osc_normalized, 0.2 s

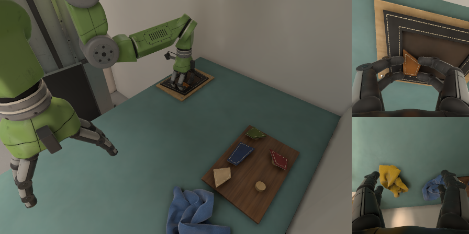R 370 -117 225, 0 0 -100, 0 100 0, 126, tips 18 -74 147, 18 74 147, -18 74 147, -18 -74 147. L 117 403 14, 1 0 -100, -27 96 -1, 25, tips 19 21 130, 18 -20 130, -18 -21 130, -18 22 131. Base. Camera 639 -101 546, -53 47 -71, 66 75 0

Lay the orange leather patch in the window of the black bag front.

[0.000, 0.000, 0.000, 0.000, 0.000, 0.000, -1.00, 0.000, 0.000, 0.000, 0.000, 0.000, 0.000, 0.000, 0.000, 0.000, 0.000, 0.000, 0.000, 0.003, -0.001, -0.010, 0.000, 0.000, 0.000, 0.85, 0.000, 0.000, 0.000, 0.000, 0.000, 0.000, 0.000, 0.000, 0.000, 0.000, 0.000, 0.000, 0.000, 0.000, 0.000]
